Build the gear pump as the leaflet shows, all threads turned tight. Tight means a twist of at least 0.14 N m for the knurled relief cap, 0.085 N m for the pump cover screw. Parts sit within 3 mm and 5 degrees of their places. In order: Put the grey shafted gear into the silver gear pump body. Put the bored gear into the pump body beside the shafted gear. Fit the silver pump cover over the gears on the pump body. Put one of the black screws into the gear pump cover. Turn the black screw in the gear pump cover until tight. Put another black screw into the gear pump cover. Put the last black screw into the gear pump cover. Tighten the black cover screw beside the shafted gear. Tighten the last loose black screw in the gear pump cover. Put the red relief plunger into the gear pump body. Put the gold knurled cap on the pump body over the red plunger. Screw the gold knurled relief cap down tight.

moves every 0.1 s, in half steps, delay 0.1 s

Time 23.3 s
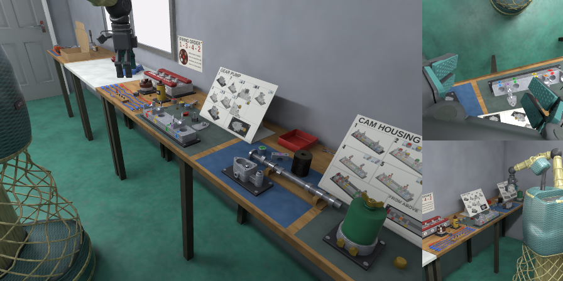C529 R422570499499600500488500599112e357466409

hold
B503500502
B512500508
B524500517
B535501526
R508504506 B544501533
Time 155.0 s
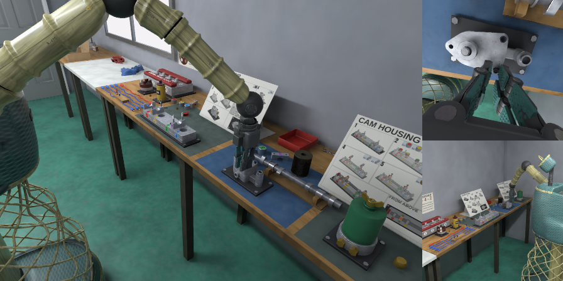C529 R532637449500600500555500417014e439503448

R498484501500500500504
R498468501
R496460501
R494460500
R493464498500492500500
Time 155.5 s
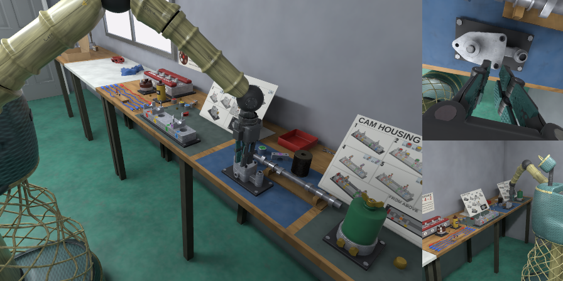C529 R532630449500600500555500417018e437500448

R491468499500484500500
R491472497500474500500
R489478497498466501500
R487480498500460500500
R485482499500458500500
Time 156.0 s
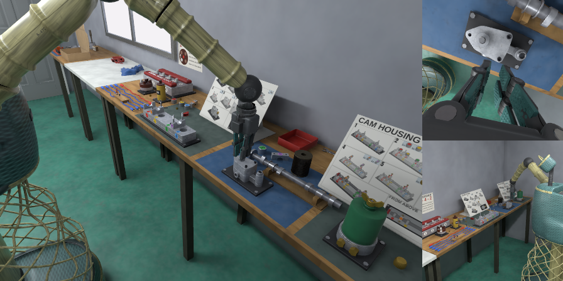C529 R529623448500600500572500431018e433493445

R484484497500460500500
R482484497500462500500e493480466
R482486497500460500500e494480464
R482486495500458500500e493480465
R478490497500458500500e493480466
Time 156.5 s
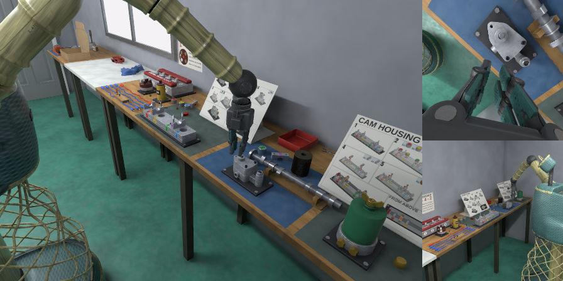C529 R525619447500600500593500463018e431487436

R476490497500456500500e493480465
R475490495500454500500e492482463
R475492494500454500500e491484461
R480492496500464500500e494488470
R487494498500478500500e498492480
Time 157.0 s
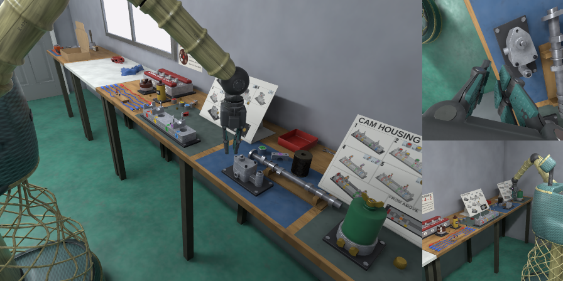C529 R518617446501600500600499504018e428482427

R496498501500490500500
hold
hold
hold
R498498501
B500500504
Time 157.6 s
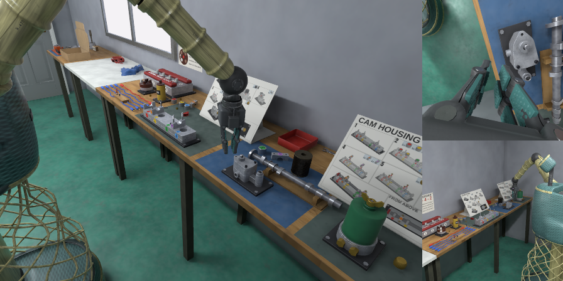C529 R518616446500600500599499511018e428481424

B500500512
B500500520
R499500504 B500500528
B500500536
B500500544
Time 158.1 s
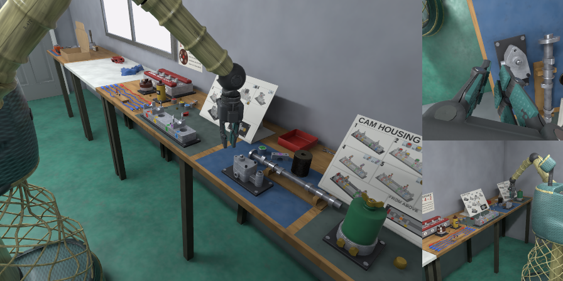C529 R517616458500600500599500517018e429481431

R499498504498498501500 B500500551
B500500557
R497500503500500500500 B500500563
B500500568
R499498503 B500500573
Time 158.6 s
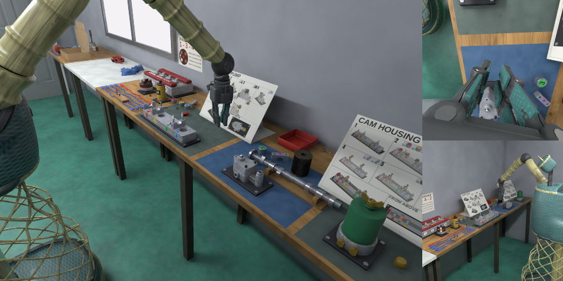C529 R510616502500600500593500536018e429481459

B500500577
B500500579
B500500581
B500500582
B500500583
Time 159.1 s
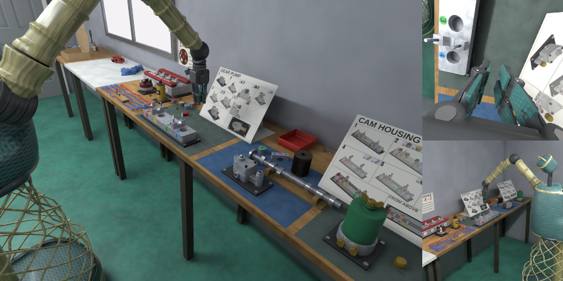C529 R485616562500600500579500561018e420481497

B500500582
B500500581
B500500579
B500500576
B500500571
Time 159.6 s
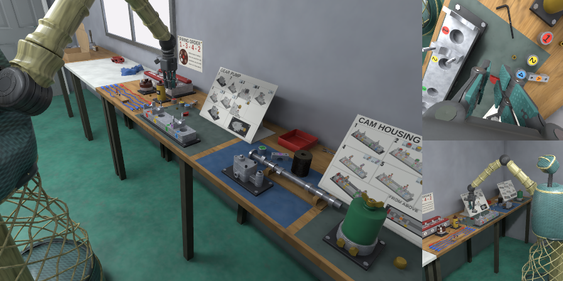C529 R441616615500600500556500583018e399481533

B500500567
B500500561
B500500555
R501498497 B500500548
B500500542
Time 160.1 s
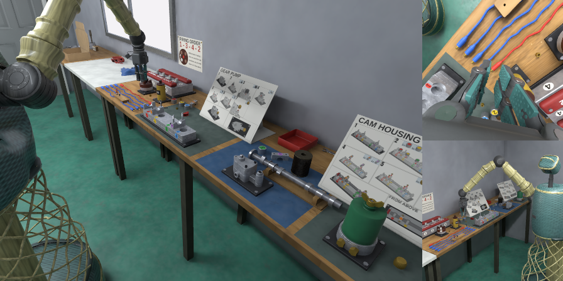C529 R396616645500600500535500594018e375481555

R501500497 B500500534
R501500497 B500500526
B500500518
R502498499 B500500510
R504500499
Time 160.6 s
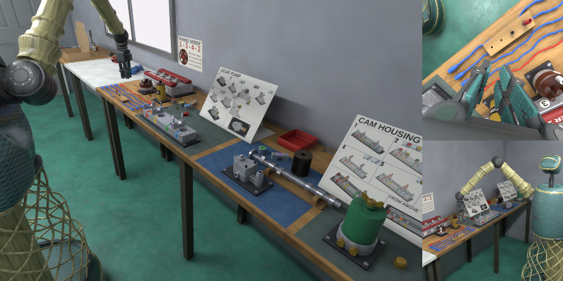C529 R372616656500600500523500597018e361481564

hold
hold
hold
hold
R492506507500490500500
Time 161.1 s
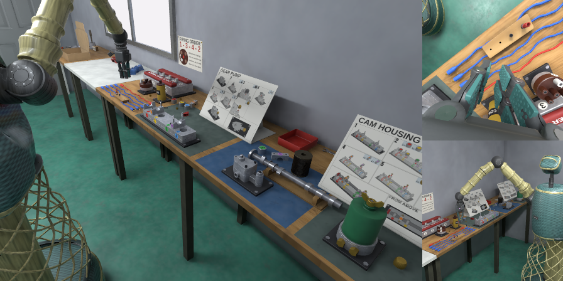C529 R371616656500600500523500597018e361481564

R484516516500478500500
R474530530500462500500
R464536539500450500500
R466536538500452500500
R472532530502460499500
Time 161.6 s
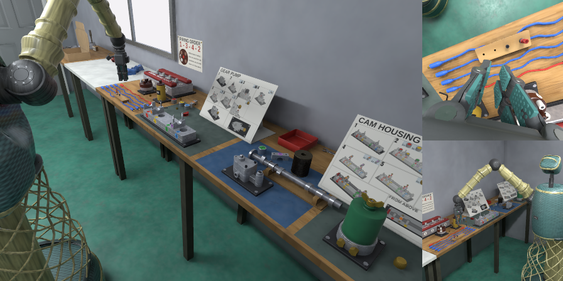C529 R365623663500600500492500600018e363487570

R476530525502464499500
R478530522500466500500
R481532519501466502500e520532521
R484536516501466502500e523532520
R489536512502468499500e518530517
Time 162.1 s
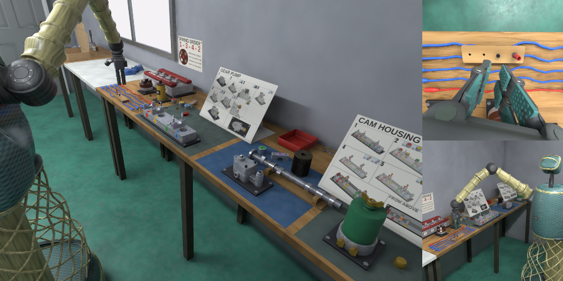C529 R359632670500600500459500591018e365496577

R490536509502470499500e514530517
R492538507500474500500
R497540503500478500500
R498534501503486501500
R499524498
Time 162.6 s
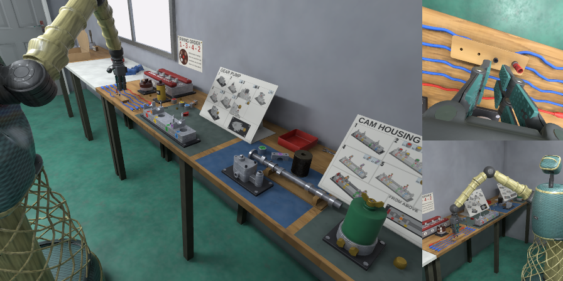C529 R358643672500600500438500578018e369505582

R499508498500500500500
hold
hold
hold
R500512500
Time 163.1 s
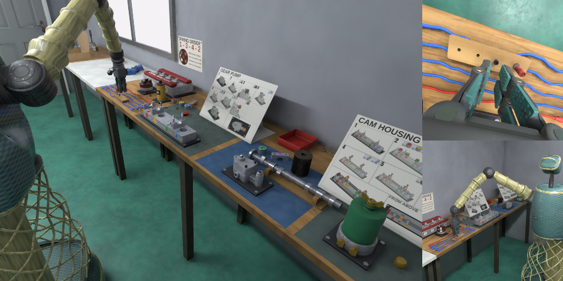C529 R358645672500600500437500578018e369506583

R498522501
R498524501
R500516500
R499508498
hold
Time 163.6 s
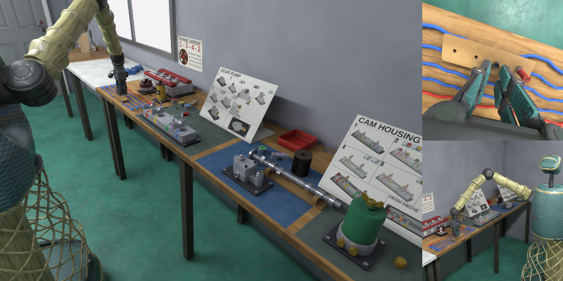C529 R358650672500600500437500578018e369509584

hold
R500498500
R500498500500500500482
hold
hold
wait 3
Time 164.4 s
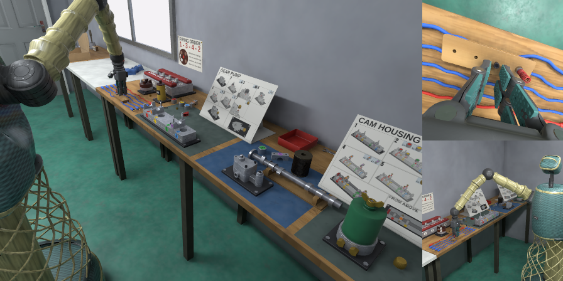C529 R358650672500600500437500578015e369509584

hold
hold
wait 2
R500490500
R500474500500498500500
R499450498500486500500
